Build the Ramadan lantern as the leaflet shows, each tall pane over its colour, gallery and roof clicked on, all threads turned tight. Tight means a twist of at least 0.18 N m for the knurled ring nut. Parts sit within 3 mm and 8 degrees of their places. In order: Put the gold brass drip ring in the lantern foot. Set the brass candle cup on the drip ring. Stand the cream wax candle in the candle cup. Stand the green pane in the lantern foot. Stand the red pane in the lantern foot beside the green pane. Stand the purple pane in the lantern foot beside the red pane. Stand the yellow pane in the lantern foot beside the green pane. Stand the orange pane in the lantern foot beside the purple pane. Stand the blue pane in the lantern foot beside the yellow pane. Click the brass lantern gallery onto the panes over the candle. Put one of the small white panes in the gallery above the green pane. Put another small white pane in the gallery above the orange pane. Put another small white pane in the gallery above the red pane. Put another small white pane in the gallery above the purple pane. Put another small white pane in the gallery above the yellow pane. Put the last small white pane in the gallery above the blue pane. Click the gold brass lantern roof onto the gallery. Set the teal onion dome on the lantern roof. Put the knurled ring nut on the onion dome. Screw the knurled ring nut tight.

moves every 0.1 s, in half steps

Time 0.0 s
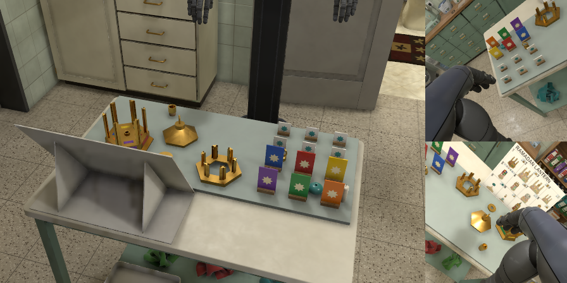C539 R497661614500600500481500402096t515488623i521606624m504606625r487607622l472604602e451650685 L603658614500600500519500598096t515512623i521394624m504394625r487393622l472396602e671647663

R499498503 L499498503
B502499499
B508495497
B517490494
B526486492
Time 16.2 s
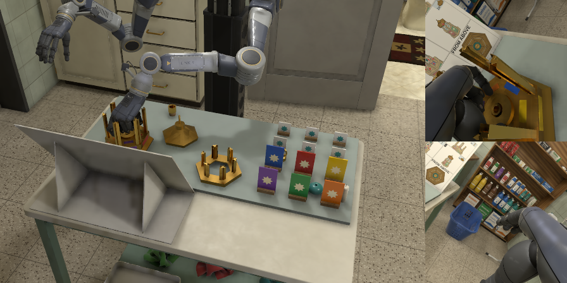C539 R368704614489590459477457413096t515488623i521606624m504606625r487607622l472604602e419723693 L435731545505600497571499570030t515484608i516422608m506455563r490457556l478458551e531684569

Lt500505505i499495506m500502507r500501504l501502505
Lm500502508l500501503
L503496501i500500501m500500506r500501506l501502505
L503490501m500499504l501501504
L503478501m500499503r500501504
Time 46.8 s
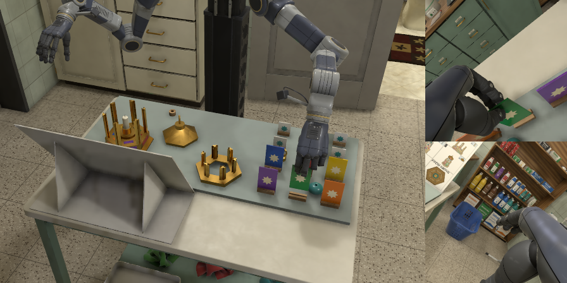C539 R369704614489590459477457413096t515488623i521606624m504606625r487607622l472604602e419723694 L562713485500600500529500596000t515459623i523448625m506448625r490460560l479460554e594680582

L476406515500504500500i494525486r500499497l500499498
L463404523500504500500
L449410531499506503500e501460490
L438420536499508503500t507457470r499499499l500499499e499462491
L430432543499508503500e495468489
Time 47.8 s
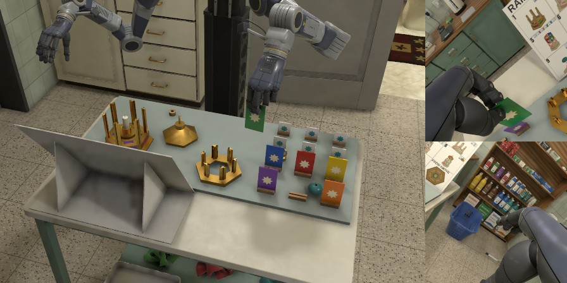C539 R369704614489590459477457413096t515488623i521606624m504606625r487607622l472604602e419723694 L528676504496600499543503590000t516459623i523447625m506448625r490458556l478458551e591665575

L409482554499512503500
L409486554499512503500
L409490554500510504500e466494479
L409496554500510504500e467492480
L410500556500512504500e459496479
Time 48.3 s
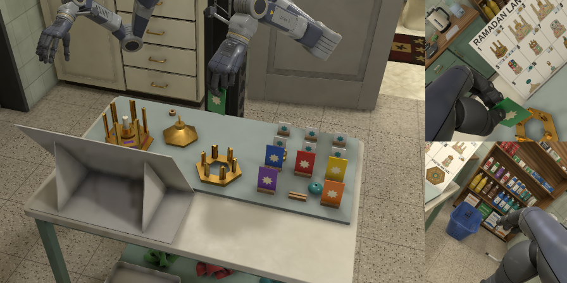C539 R368704614489590459477457413096t515488623i521606624m504606625r487607622l472604602e419723693 L503674519493600499552504585000t516459623i523447625m506448625r490458556l478458551e582663570

L407502555500512504500e450496477
L407504555500512504500e449494478
L409506554500512504500
L410510556500512504500
L410514553500510504500
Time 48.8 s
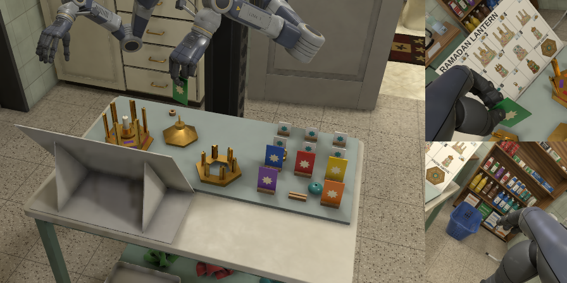C539 R368704614489590459477457413096t515488623i521606624m504606625r487607622l472604602e418723694 L477675534490599500561506579000t516459623i523447625m506448625r490458556l478458551e568662565

L410518553500510504500e442500486
L412520552499512503500
L417520551499512503500
L422524548500510504500
L435524540500508504500
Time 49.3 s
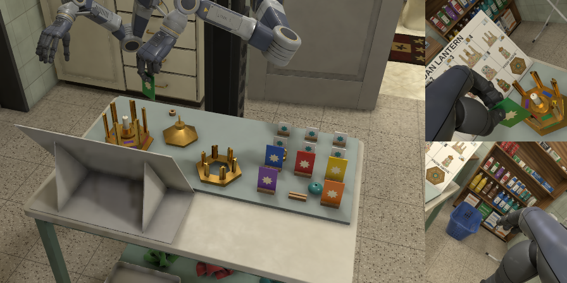C539 R368704614489590459477457413096t515488623i521606624m504606625r487607622l472604602e419723694 L453681548487599502568507573000t516459623i523447625m506448625r490458556l478458551e551664562

L452524529501506502500e462506500
L474520518e481502500
L489516509
L499508506
hold
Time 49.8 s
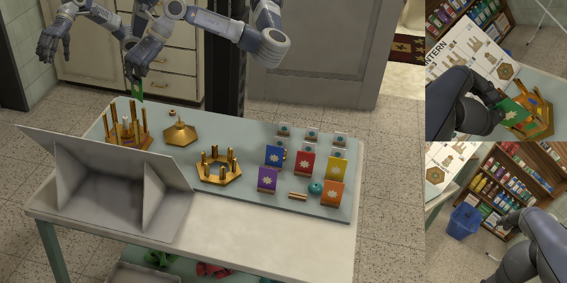C539 R368704614489590459477457413096t515488623i521606624m504606625r487607622l472604602e418723694 L446686553487599503570507571000t516459623i523447625m506448625r490458556l478458551e545665562

hold
hold
hold
L504500500
L506500499
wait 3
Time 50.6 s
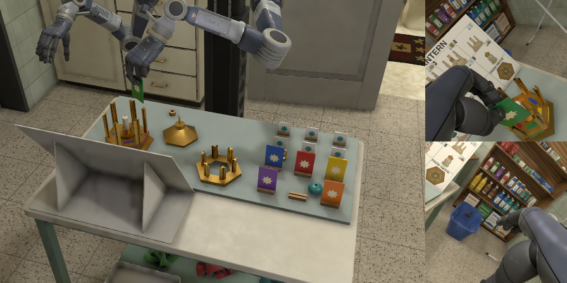C539 R368704614489590459477457413096t515488623i521606624m504606625r487607622l472604602e418723694 L446687553487599503570508571000t516459623i523447625m506448625r490458556l478458551e546665562

L504502502499504503500
L504506502498506504500
L503508501498506504500
L503510501t507458471
L503508501498502501500
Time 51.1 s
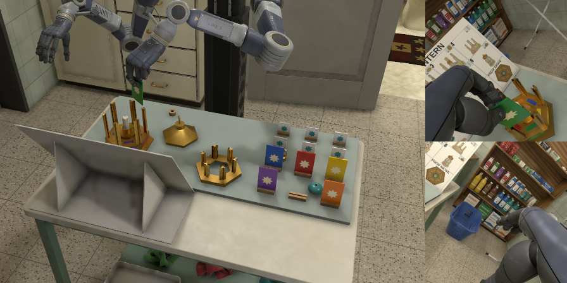C539 R368704614489590459477457413096t515488623i521606624m504606625r487607622l472604602e418723694 L446688553484599502573510568000t516459623i523447625m506448625r490458556l478458551e548668563

L504508502
L504508502
L503506501
L504504500
L506504499
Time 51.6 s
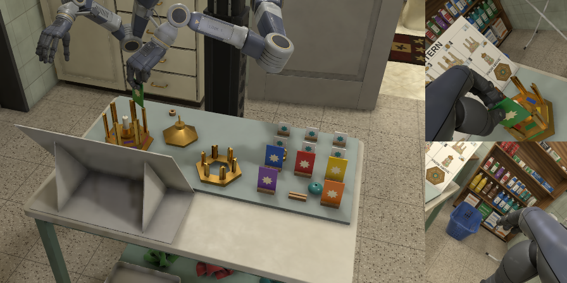C539 R368704614489590459477457413096t515488623i521606624m504606625r487607622l472604602e418723694 L446691552484599502573510567000t516459623i523447625m506448625r490458556l478458551e548669563

L503504501495500496500
L497504507493500493500
L494508509492500491500
L495512510491500489500
L497508507
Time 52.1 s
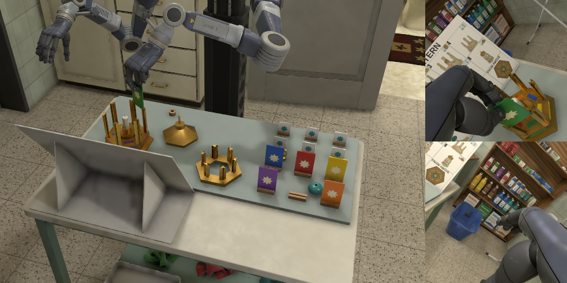C539 R368704614489590459477457413096t515488623i521606624m504606625r487607622l472604602e418723694 L445693553491600496574510567000t516459623i523447625m506448625r490458556l478458551e545668563

L500502504497500499500
hold
hold
L501508502499500498500
L499522506498500497500
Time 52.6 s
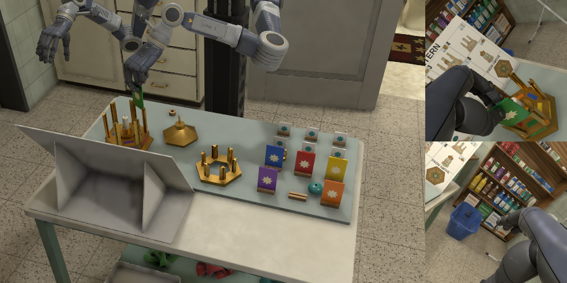C539 R368704614489590459477457413096t515488623i521606624m504606625r487607622l472604602e418723694 L445694554492600494574510567000t516459623i523447625m506448625r490458556l478458551e544668563

L499534506e501512502
L502542503e507518503
L503548501e509522504
L504548502e508526505
L504542502
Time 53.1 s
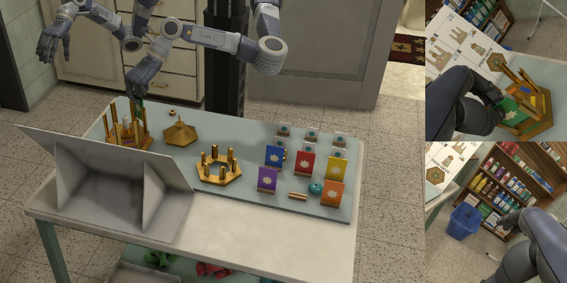C539 R368704614489590459477457413096t515488623i521606624m504606625r487607622l472604602e419723693 L445706554493600494574509567000t516458623i523447625m506448625r490458556l478458551e545673564

L504534502t506458472i493526485m498523484
L504524502
L504516502
L502510503
L502506503t504467482i494520490m499518489
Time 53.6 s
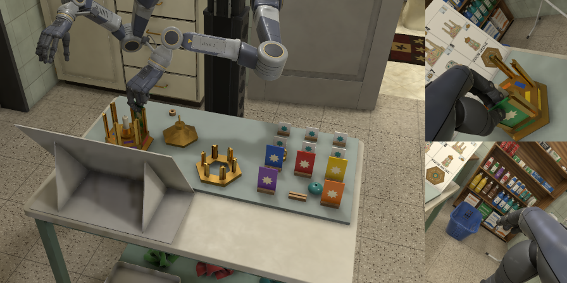C539 R368704614489590459477457413096t515488623i521606624m504606625r487607622l472604602e419723694 L445713554493600494574510567000t516459623i524447625m506448625r490458556l478458551e546677564

Lt501488495i498507497m500507496
L503502501t500501500i500499500m500499500
Lt500502500i499498500m500498500
Lt500502500i500497500m500497500
Lt500503500i500496500m500496500
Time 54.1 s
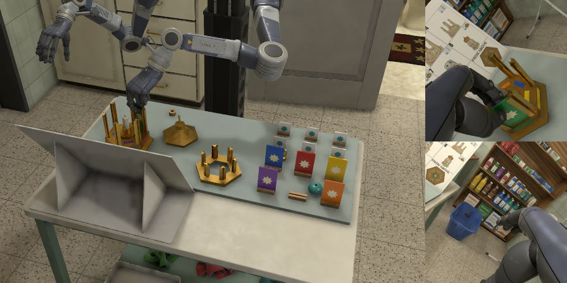C539 R368704614489590459477457413096t515488623i521606624m504606625r487607622l472604602e419723694 L445713554493600494574509567002t516462623i524444625m506445625r490458556l478458551e546677565

Lt500510501i500490500m500491500r500500503l500501502
Lt500508501i500492500r500501504l501502505
Lr500502507l500501504
Lr500500504
L504492502r500500503l500500502
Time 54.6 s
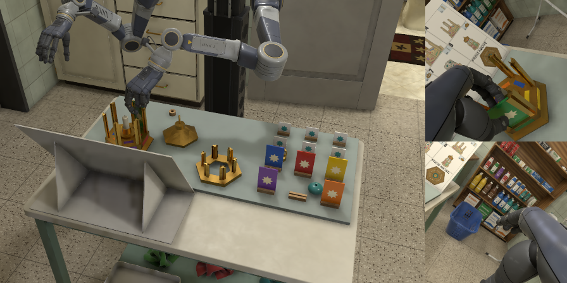C539 R368704614489590459477457413096t515488623i521606624m504606625r487607622l472604602e419723694 L445713554493600494574509567019t516470624i524435625m506436625r490459562l478460556e546677565

L504486502r500500502
L503474501r500500502
L501462502i499501500m500501500r500501503l501501503
L509462499t499499500r500500502l500500502e501476494
L523468495500498500500r500501501l500500501
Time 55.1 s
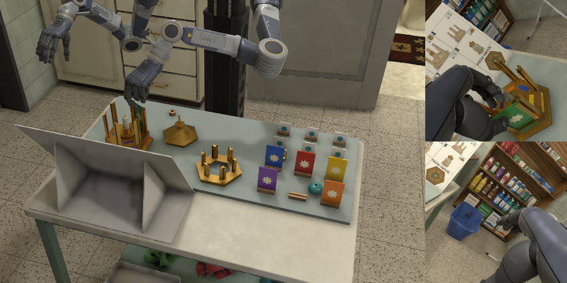C539 R368704614489590459477457413096t515488623i521606624m504606625r487607622l472604602e419723694 L445706554493600494574509567019t515470624i524436625m506437625r490459566l479461559e546673564

L547476485500494500500
L571480478500490500500
L590486470502490499500e572498507
L599488467502488499500e583498512
L601490466501488497500e582502518
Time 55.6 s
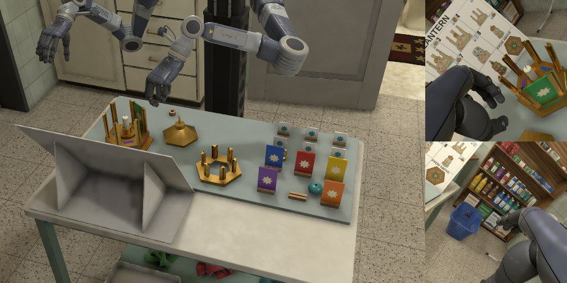C539 R368704614489590459477457413096t515488623i521606624m504606625r487607622l472604602e419723693 L464701547494600493568509573018t515469624i523436625m506437625r490460566l478461559e562672565

L602494468503488498500e578506524
L601496466503488498500e582504530
L601496466502488499500
L601496466501488497500
L601498466501488497500
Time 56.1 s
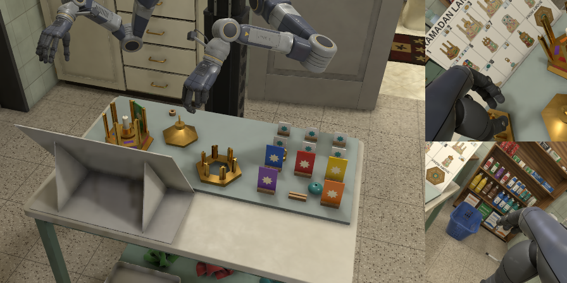C539 R368704614489590459477457413096t515488623i521606624m504606625r487607622l472604602e419723694 L492700537496600495559507580018t515469624i523436625m506437625r490460566l478461559e584675573

L602500468502488499500e563508546
L601500466502486499500e562502547
L601500466503486498500
L601502466503488498500
L601504466502488499500e538506542
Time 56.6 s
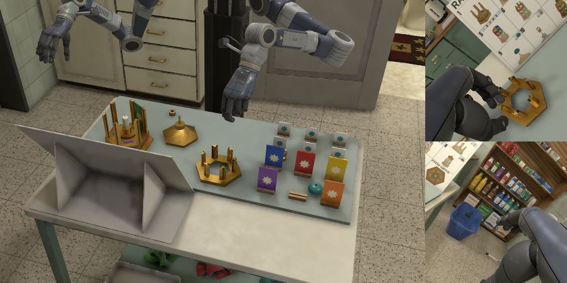C539 R368704614489590459477457413096t515488623i521606624m504606625r487607622l472604602e419723694 L519701527498600496549504587018t515469624i523436625m506437625r490460566l478461559e600677586

L601504466502488499500e534502540
L601504466502488499500e531504539
L599508467502488499500e524506535
L599510467502486499500e518506529
L599512467501486497500e517504527
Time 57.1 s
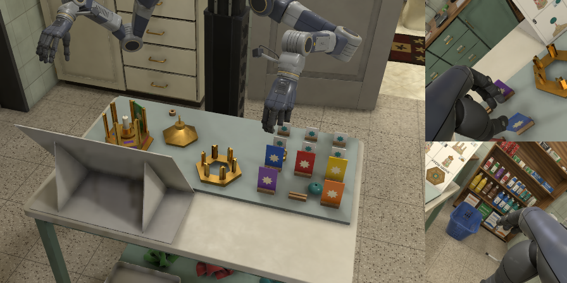C539 R369704614489590459477457413096t515488623i521606624m504606625r487607622l472604602e419723693 L547703516499600498539502592018t515469624i523436625m506437625r490460566l478461559e608678596

L596516469502488499500e514502522
L590520470502490499500e509506518
L575524477502490499500e506506513
L555528483
L531526490499496498500
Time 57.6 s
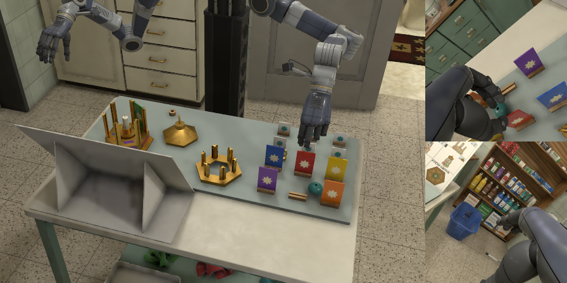C539 R369704614489590459477457413096t515488623i521606624m504606625r487607622l472604602e419723693 L569709509499600500530500595018t515469624i523436625m506437625r490460566l478461559e610680601

L511520498
L501510502
hold
hold
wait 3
L498500504
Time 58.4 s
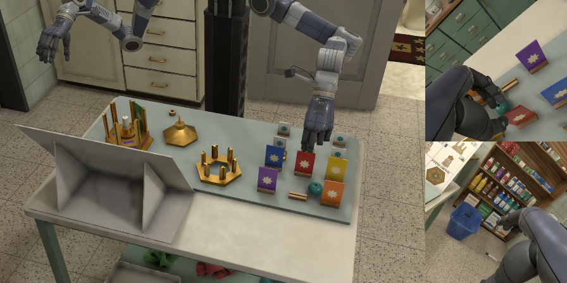C539 R369704614489590459477457413096t515488623i521606624m504606625r487607622l472604602e419723693 L570712508500600500529500596018t515469624i523436625m506437625r490460566l478461559e610682601

hold
L499498503
hold
hold
L499512503
L498526501
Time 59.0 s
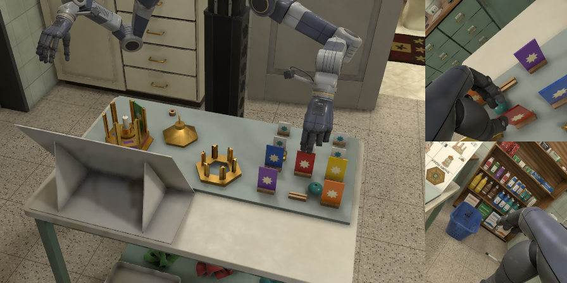C539 R369704614489590459477457413096t515488623i521606624m504606625r487607622l472604602e419723693 L570714508500600500529500596018t515469624i523436625m506437625r490460566l478461559e610682602

L498534501
L501534502t500496500i500504500m500503500
L501528502t500495500i500505500m500504500
L499518503t500495500i500505500m500504500
L499508503t500496500i500505500m500504500
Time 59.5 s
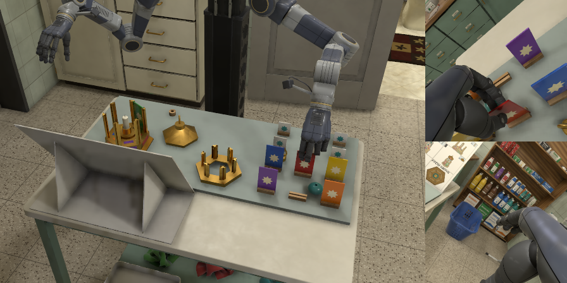C539 R369704614489590459477457413096t515488623i521606624m504606625r487607622l472604602e419723693 L569722508500600500529500596008t515464624i523441625m506441625r490460566l478461559e608687603

L501502502t500496500i500505500m500504500
L501500502t500496500i500505500m500504500
Lt500495500i500506500m500505500
Lt500497500i500502500m500505500
Li500503499m500500499
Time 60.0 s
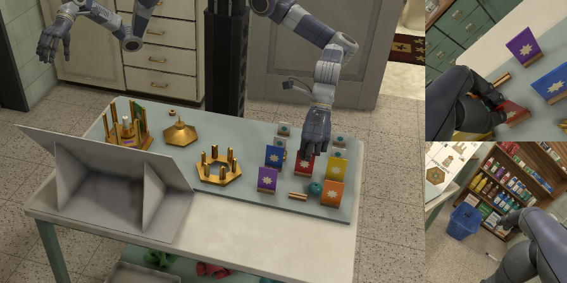C539 R369704614489590459477457413096t515488623i521606624m504606625r487607622l472604602e419723693 L570722508500600499529501596000t515462625i524446626m506447626r490460566l478461559e608687603

Lt502478491i497511495m499508495r500500498l501500499
L501492502t506460477i495520490m499516489r500500497l501500497
L499484503t509451465i493526485m498523485r500500497
L499470503t509453466r500500497l501500498e506480494
L499456503i493527485r500500497l501500498e508470490
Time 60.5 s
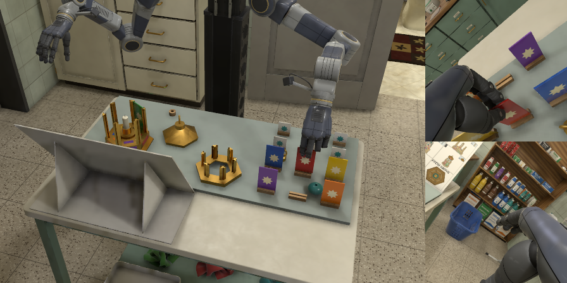C539 R369704614489590459477457413096t515488623i521606624m504606625r487607622l472604602e419723693 L570717508500600499529501596000t515458624i524447626m506447624r490460562l479460556e609685602

L493434504500502500500t508454467r500500497l500500498e507462484
L484414505500506500500r500500497l500500498e505454478
L470402509500512500500
L457400515500516500500r500499497l500499498
L442408520499522498500
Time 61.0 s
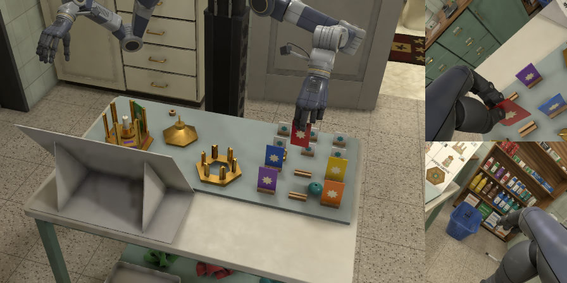C539 R369704614489590459477457413096t515488623i521606624m504606625r487607622l472604602e419723694 L562693510500600499538501592000t515458624i524447626m506446624r490460558l479460553e610674597

L428420521499526498500e490452469
L419432524497530499500r500499499l500499499
L409442528497532499500
L403454529497536499500
L400464529497538499500r499499499l500499499e469476461
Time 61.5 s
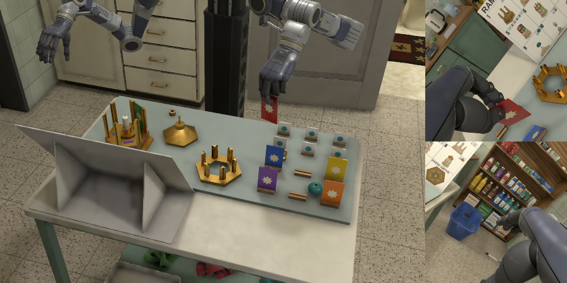C539 R369704614489590459477457413096t515488623i521606624m504606625r487607622l472604602e418723694 L538678517501600496565502576000t515458624i524447626m506446624r490459557l478459551e604664587

L398472530497538499500
L397478531496536500500
L397486531496536500500
L398492530496538500500e452492459
L398496530496538500500e448494462
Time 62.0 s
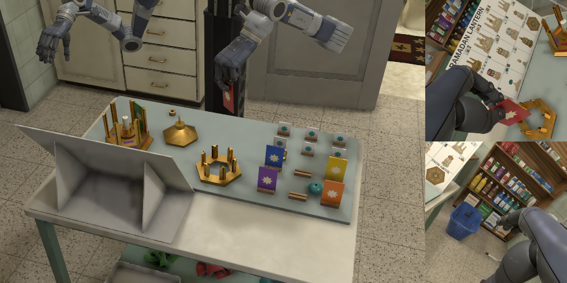C539 R368704614489590459477457413096t515488623i521606624m504606625r487607622l472604602e418723694 L510674525500600492587504549000t515458624i524447626m506446624r490458556l478458551e593661576

L400498531497538502500e444496462
L400502531497538502500
L400506531497538502500
L398508530497536502500
L398514530497536502500e423504470
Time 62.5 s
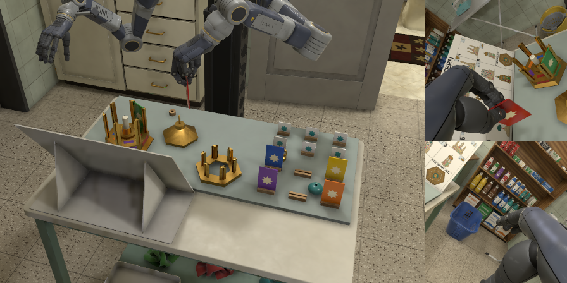C539 R368704614489590459477457413096t515488623i521606624m504606625r487607622l472604602e419723694 L481675533496599490599506515000t515458624i524447626m506446624r490458556l478458551e575661567

L398516530497538502500e427502477
L401518530497538502500
L405522528497536502500
L409526528498534504500
L425528523498528504500
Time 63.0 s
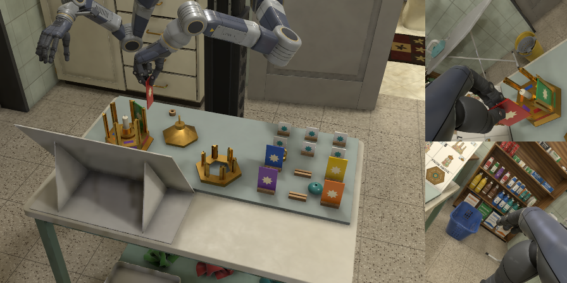C539 R368704614489590459477457413096t515488623i521606624m504606625r487607622l472604602e419723693 L455682541491599490598507480000t515458624i524447626m506446624r490458556l478458551e553663562

L443526518498522504500e452506499
L470522512498512501500e472506501
L488516507498506501500e487508501
L499508503
hold
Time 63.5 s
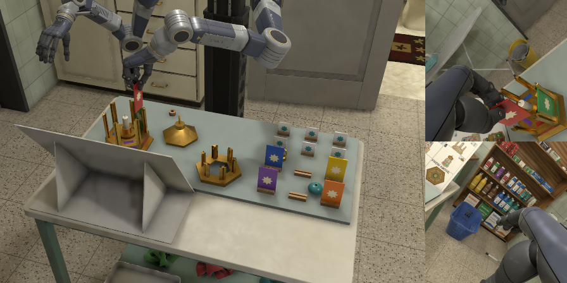C539 R368704614489590459477457413096t515488623i521606624m504606625r487607622l472604602e419723693 L448686543489599490596508472000t515458624i524447626m506446624r490458556l478458551e545665562

hold
Lt508455468i492527484r500499500
hold
hold
hold
L506498501
